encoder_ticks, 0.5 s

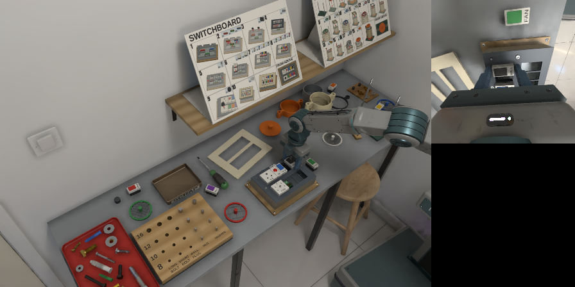R joints 34 62 -35 75 38 54 96, 430 -505 73, 0 -1 -100, -13 99 -1, 52. Torso joints 551. Base. Camera 1140 153 1182, -33 -59 -74, -87 49 0
2439,2750,1655,2901,2478,2666,3141,52,551,0,0,2048

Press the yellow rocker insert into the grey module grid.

2443,2724,1651,2919,2464,2676,3115,52,551,0,0,2048
